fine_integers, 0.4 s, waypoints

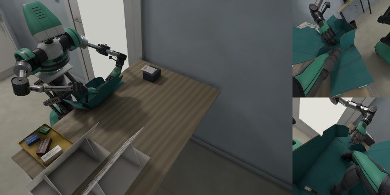R 515 -54 835, 2 2 -100, 1 100 2, 96, tips 15 -10 123, 21 106 124, 4 107 125, -13 107 121, -28 105 102. L 517 200 830, 0 -6 -100, -11 99 -6, 29, tips 55 -104 74, 28 -143 97, 3 -152 103, -17 -144 97, -40 -123 85. Base. Camera 1517 -764 1931, -42 59 -69, 82 57 -1
51534,-5383,83522,187,31242,371,9600,1539,-1002,12250,2119,10613,12402,398,10654,12511,-1257,10723,12136,-2811,10460,10193,51667,19953,83032,1662,-31341,871,2892,5526,-10394,7438,2791,-14334,9680,336,-15238,10299,-1732,-14425,9732,-4020,-12291,8513,0,0,0

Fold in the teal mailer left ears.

51472,-5440,82407,209,31371,-43,9600,1531,-766,12303,2125,10632,12436,122,10836,12621,-1212,10637,12112,-2806,10493,10251,51944,17761,86221,956,-31284,517,2984,5526,-10392,7440,2750,-14277,9729,531,-15388,10099,-1760,-14502,9725,-4028,-12298,8504,-5,-8,-3
